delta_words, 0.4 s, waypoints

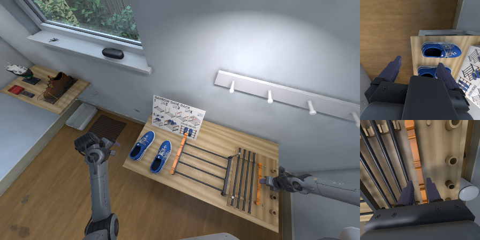R 573 916 -13, 0 100 0, 94 0 -35, 34. L -407 721 151, 0 100 0, 52 0 85, 94. Base. Camera 1791, 0 89 45, 100 0 0

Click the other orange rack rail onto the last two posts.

R down 71 away 1 tipaway 0 L right 0 B500500500
